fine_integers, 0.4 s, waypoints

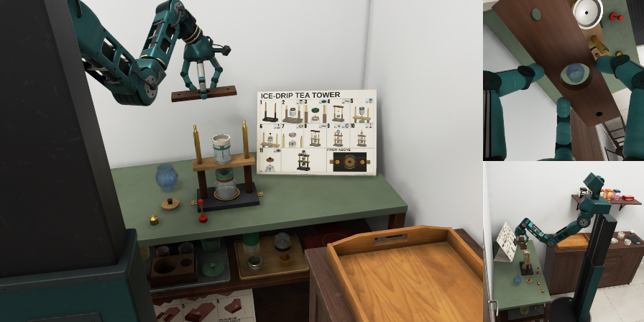R 542 -244 363, 0 0 -100, -52 85 0, 61, tips 0 -34 151, 44 25 153, -27 16 150. Base. Camera -653 -285 743, 88 -4 -47, -9 -99 -7
54204,-24418,36320,-8535,30203,-43,6096,0,-3408,15052,4379,2528,15274,-2746,1585,15012,0,0,0

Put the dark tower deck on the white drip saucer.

48992,-28122,32245,-8536,30206,-46,4620,0,-2702,14874,2010,1130,14754,-1651,988,14614,5,0,5
